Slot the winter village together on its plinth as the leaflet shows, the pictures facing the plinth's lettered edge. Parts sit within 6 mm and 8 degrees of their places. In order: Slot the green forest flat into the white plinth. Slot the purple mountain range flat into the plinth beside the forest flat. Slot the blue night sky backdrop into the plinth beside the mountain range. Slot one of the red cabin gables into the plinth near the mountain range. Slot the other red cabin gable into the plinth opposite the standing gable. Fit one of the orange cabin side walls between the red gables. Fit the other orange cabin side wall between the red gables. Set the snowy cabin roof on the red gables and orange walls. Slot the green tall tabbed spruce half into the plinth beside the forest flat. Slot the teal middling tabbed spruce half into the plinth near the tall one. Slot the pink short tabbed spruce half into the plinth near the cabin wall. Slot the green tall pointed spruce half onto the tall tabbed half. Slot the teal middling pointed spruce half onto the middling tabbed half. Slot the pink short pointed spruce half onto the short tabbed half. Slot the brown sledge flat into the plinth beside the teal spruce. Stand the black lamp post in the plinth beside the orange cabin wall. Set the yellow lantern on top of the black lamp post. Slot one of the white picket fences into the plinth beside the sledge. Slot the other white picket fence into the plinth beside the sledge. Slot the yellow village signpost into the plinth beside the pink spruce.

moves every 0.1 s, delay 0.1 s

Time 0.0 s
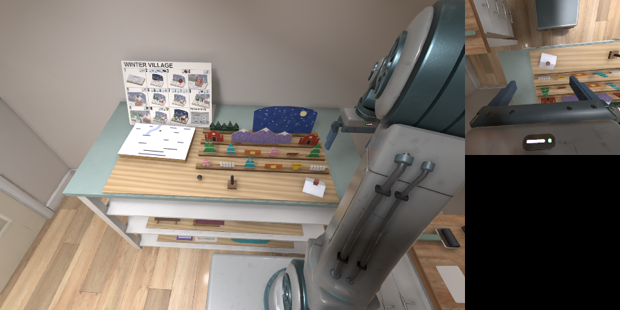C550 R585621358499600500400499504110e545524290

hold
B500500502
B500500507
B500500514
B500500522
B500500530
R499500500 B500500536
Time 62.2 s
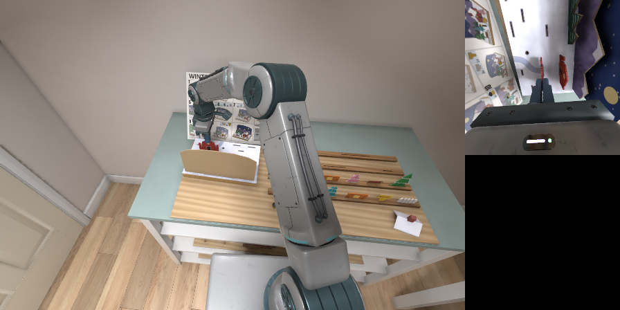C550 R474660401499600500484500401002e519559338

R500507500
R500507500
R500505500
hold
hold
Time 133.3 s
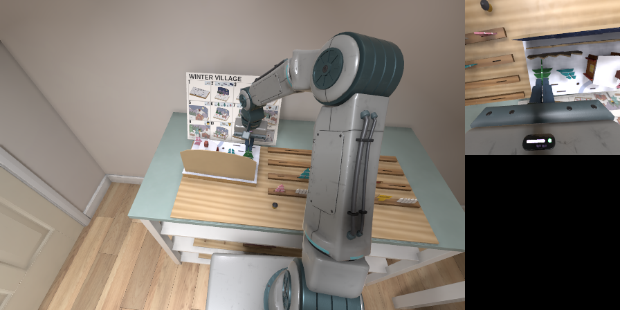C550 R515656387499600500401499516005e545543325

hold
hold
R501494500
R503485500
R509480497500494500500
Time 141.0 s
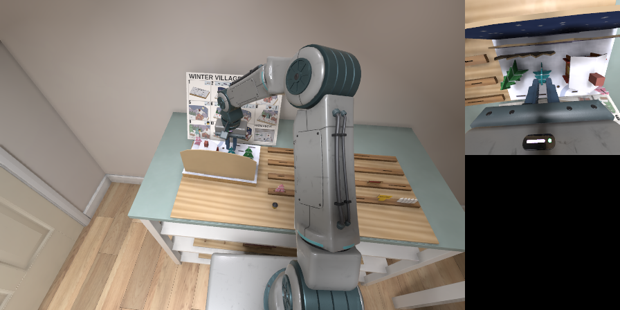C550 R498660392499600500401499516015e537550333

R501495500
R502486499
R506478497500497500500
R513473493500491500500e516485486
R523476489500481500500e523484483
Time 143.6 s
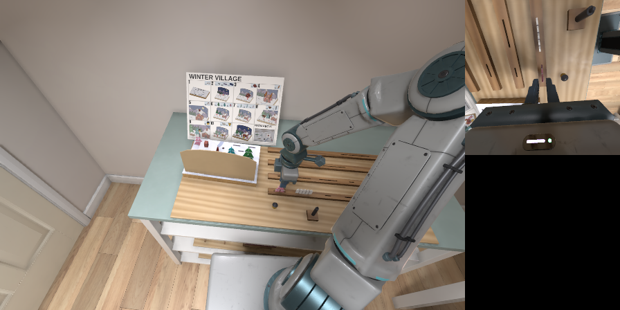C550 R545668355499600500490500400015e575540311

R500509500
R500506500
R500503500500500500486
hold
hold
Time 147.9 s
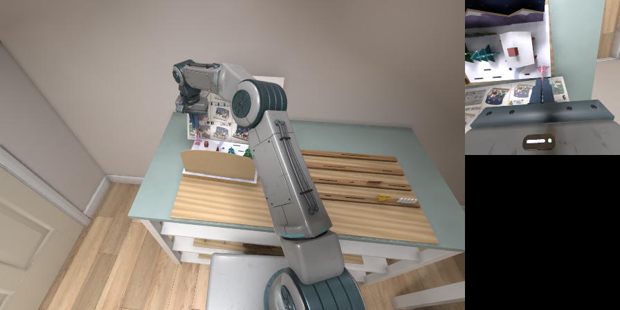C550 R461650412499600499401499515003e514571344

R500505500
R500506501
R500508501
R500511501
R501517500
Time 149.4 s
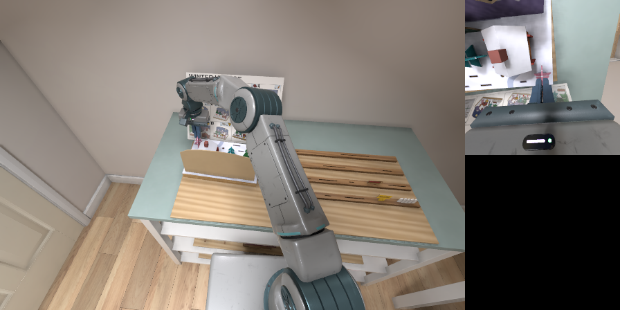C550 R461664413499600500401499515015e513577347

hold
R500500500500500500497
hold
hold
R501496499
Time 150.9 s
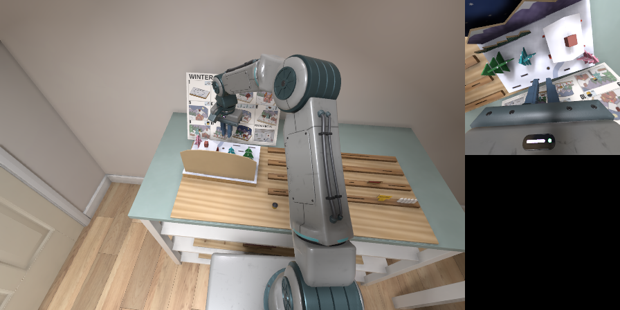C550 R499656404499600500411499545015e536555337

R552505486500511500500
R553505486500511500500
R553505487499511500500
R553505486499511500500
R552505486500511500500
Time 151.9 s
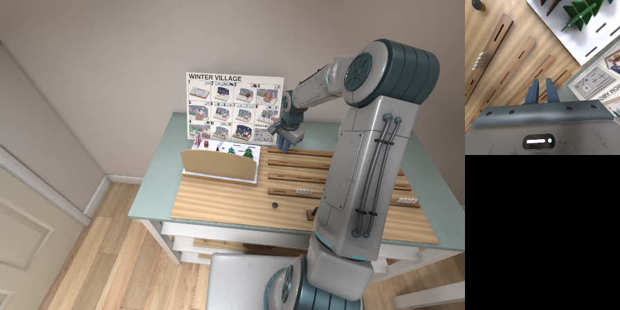C550 R554662390499600500440499580015e561545324

R552506484500514500500
R553506484500514500500
R552506484500513500500
R552505484500513500500
R552506484500513500500
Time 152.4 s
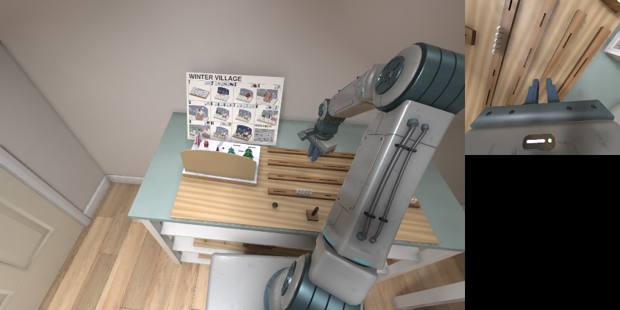C550 R582665382499600501462499592015e572545320

R552506483500513500500e524505492
R552505483500513500500e524506492
R552505484500513499500e523508492
R551506484499513499500
R551506484500513500500
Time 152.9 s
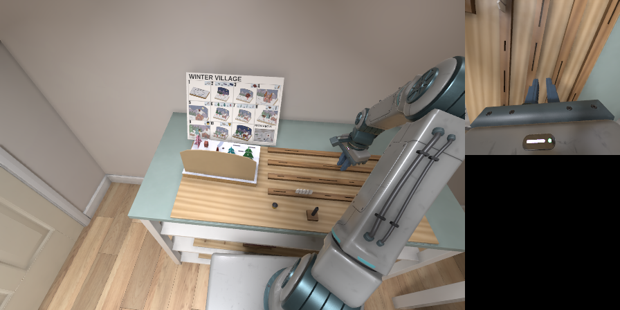C550 R610668374499600501485499599015e584549316

R552506484500514500500
R550506484500514500500
R546507486500513500500
R538507488500510499500
R526508492
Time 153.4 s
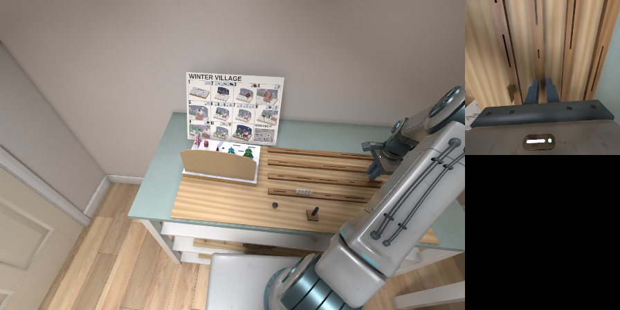C550 R634672366499600501509499600015e595555313

R514506496
R505503498500500500500
hold
hold
hold
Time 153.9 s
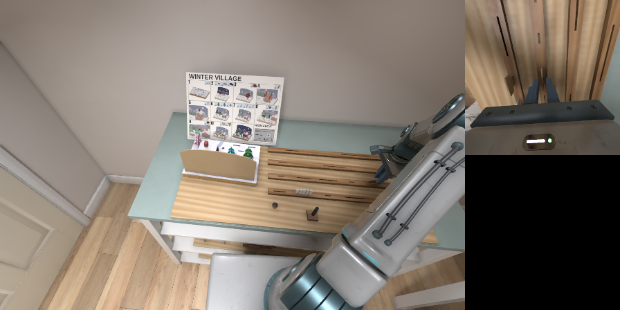C550 R638673365499600501510499600015e597557313

hold
R500505500
R500511500
R500514501
R499512501
R499507500
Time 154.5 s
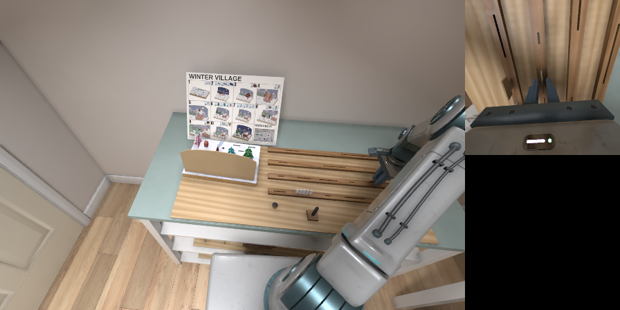C550 R638678365499600501510499600015e598560315

R500504499500500500486
hold
hold
hold
R500499500
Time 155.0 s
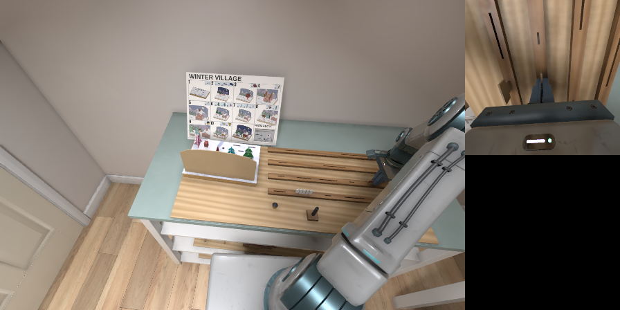C550 R638679365499600501510499600002e598560315

R500491500
R499482500
R495479501500496500500
R488482504500492500500e494488493
R475489508500483500500
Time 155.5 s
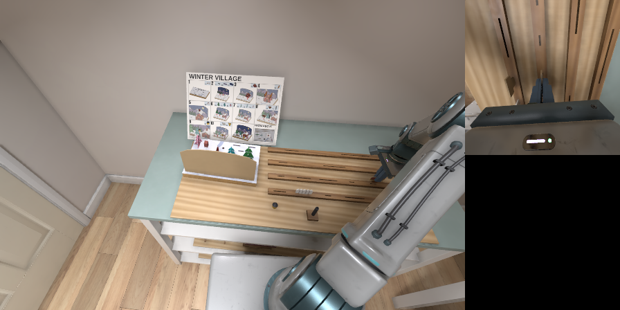C550 R636671366499600501504499600002e596555313

R463495511500476500500
R454497514500470500500
R450497516500466500500
R449497516500465500500
R448497516500465501500
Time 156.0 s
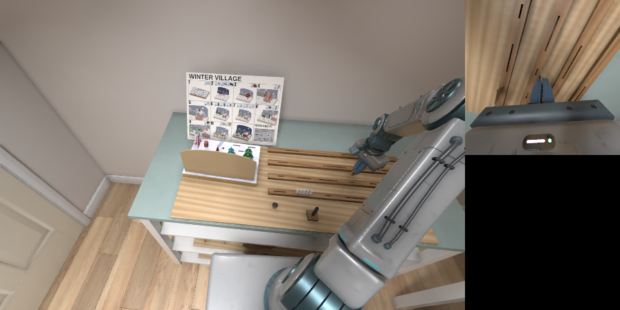C550 R612669373499600501451499587002e588550314

R448497516500466501500
R449497515500466500500e489496505
R448498515500465500500e490498507
R448498516500465500500e489500509
R448498516500464500500
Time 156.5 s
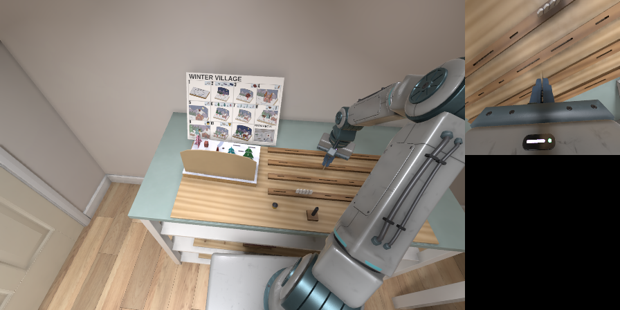C550 R585668381499600500409499540002e581548317

R448499516500464500500
R449499516500465500500
R449499516500466500500
R449499516500466500500
R448500516500466500500e490511517
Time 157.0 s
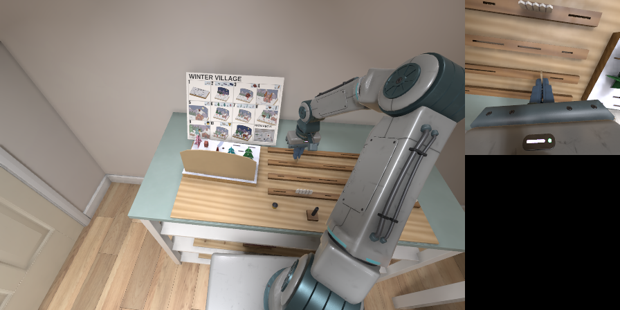C550 R558667389499600500403499477002e574551325

R448501516500465501500
R449501516500465501500
R449501516500465500500
R448501516501465500500
R450502516501464500500
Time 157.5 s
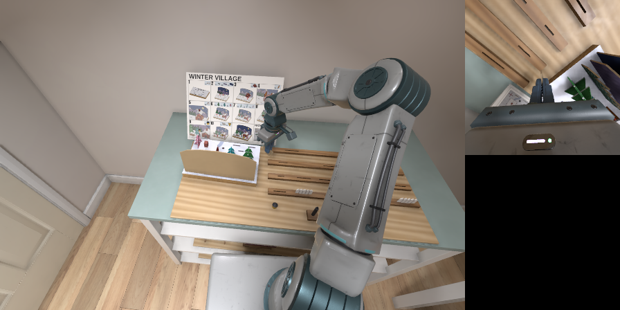C550 R530668397499600500437499423002e567558335

R453502515500464500500
R460502513500468500500e487520518
R467503510501473500500e489518515
R476504507501484500500
R482505505
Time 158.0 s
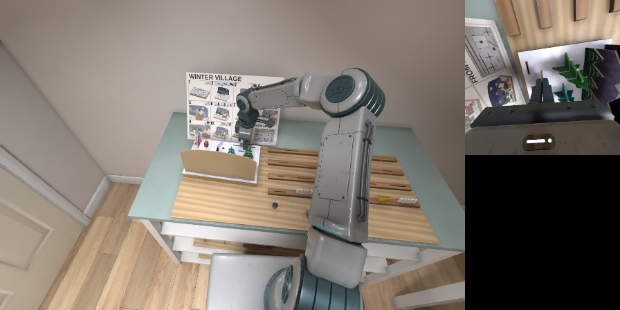C550 R510669403499600500483500401002e560568344

R490504503
R497502501500500500500
hold
hold
R501501500
R501503500
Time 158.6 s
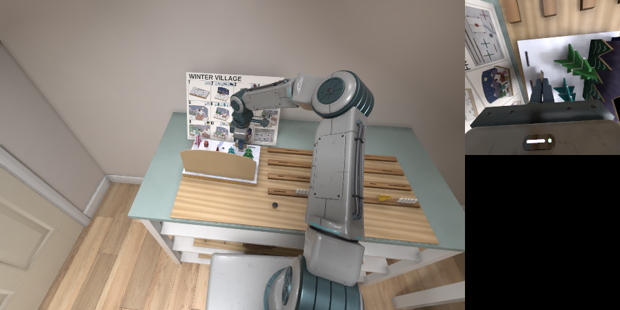C550 R508670404499600500484500401002e558569345

R501504499
R500505499
R500505500
R500506500
R500507500
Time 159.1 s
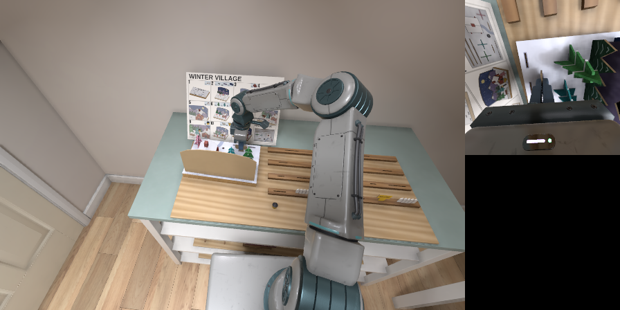C550 R508673404499600500484500401002e558570346

R500508500
R500507500
R501505500
hold
hold
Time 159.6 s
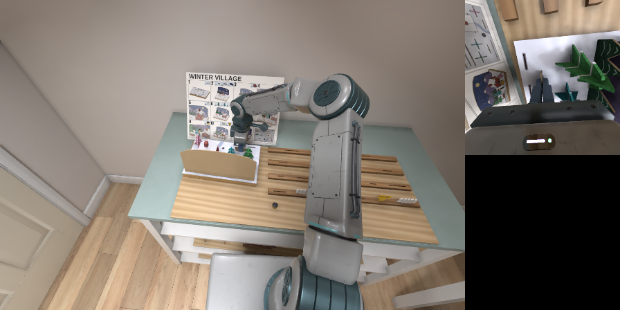C550 R508676404499600500484500401002e557572347

R500501500500500500512
hold
hold
hold
R501495500
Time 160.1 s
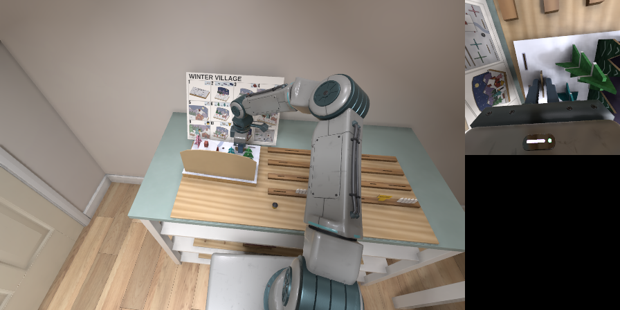C550 R508676404499600500484500401014e557572347

R501486500
R502473499
R505462497
R511456493500500500514
R519456489e517474477
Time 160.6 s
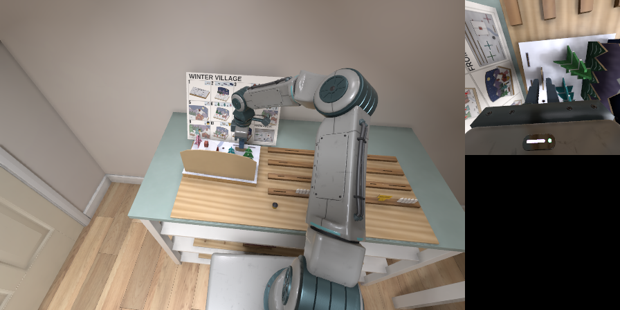C550 R510663403499600500484500401014e560563340

R528464483
R537476478499499500500
R542489474
R543499472500499500500
R543505469500499500500
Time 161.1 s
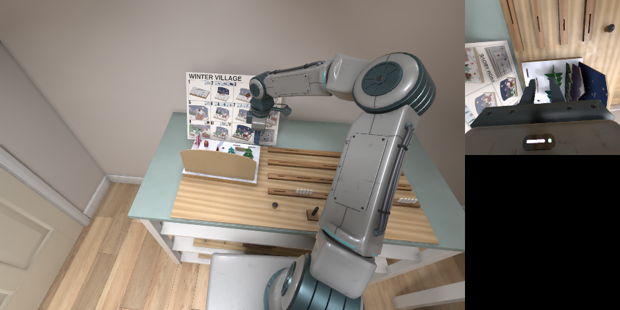C550 R527650392499600500485500401028e572550325

R541507467499499500500e524488472
R538508464499499500500e522489471
R535508462e518487469
R532508459500499500500e514486468
R530508458
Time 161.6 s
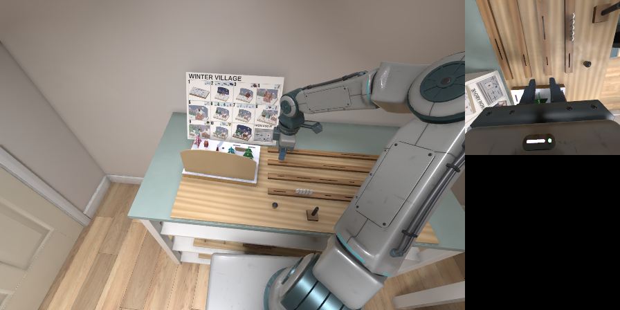C550 R548654374499600500487500401028e583543309

R529508456500499500500
R526507454499499500500
R524507453499498500500
R523508454
R523508456500499500500e502490469
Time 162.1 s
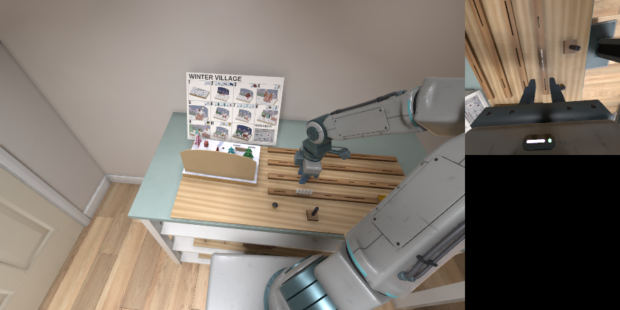C550 R562658350499600500489500401028e585536291

R521508459e502492472
R517509466500499500500e501495480
R511509477e501498489
R506506488
R503503495
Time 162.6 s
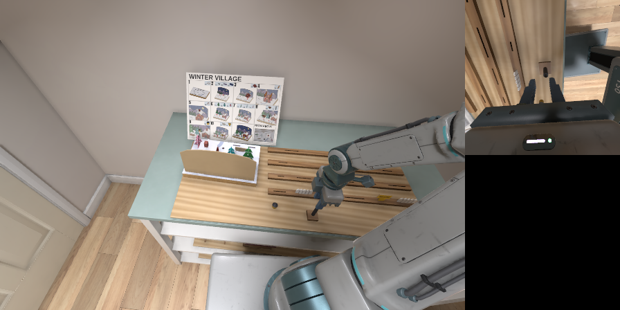C550 R571663333499600500491500400028e586534282

hold
hold
hold
R499506501
R499513500
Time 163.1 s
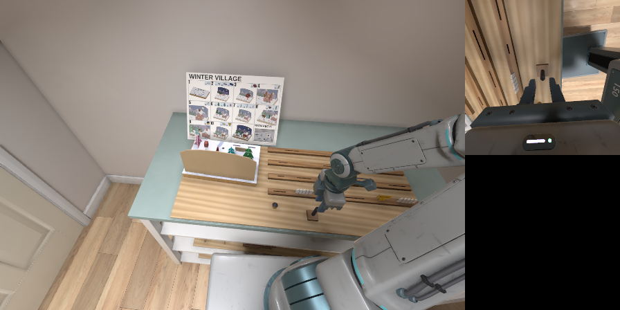C550 R571664332499600500490500400028e586534283

R499518500
R500518500
R500516500
R500513500
R500508500
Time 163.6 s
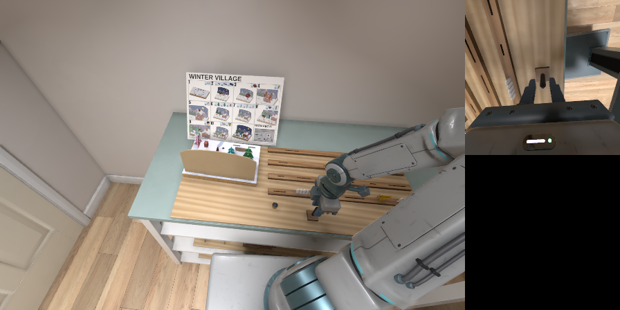C550 R571673332499600500490500400028e589538291

R500504500
hold
hold
hold
R500500500500500500472
hold
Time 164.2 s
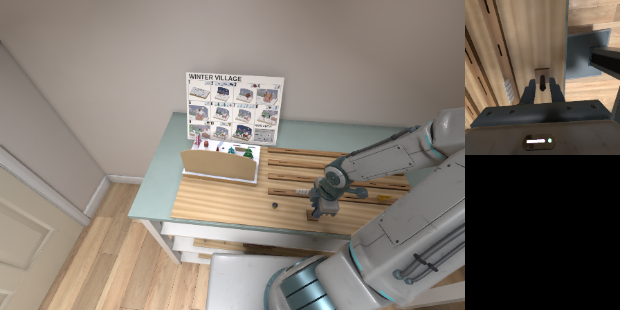C550 R571674332499600500490500400027e589539293

hold
hold
R500494500
R499484501
R498472504
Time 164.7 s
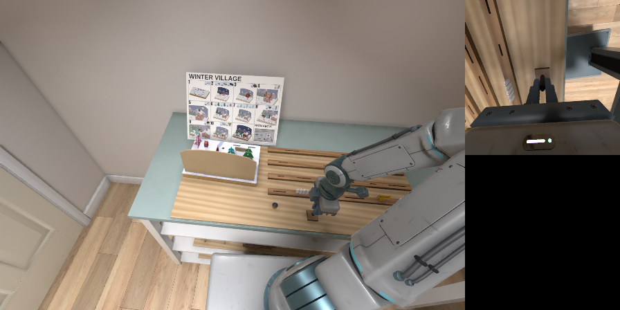C550 R571671332499600500490500400011e588537290

R494461510
R487459519e486487481
R479466530499501500500e490494499
R473476540e495502517
R469486545500501500500e498508530
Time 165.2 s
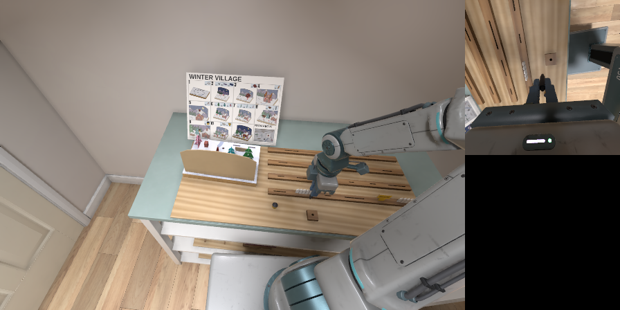C550 R563653344500600499490499401011e582532286

R468491546
R469493546
R469493546500501500500
R468493546
R467493546501501500500
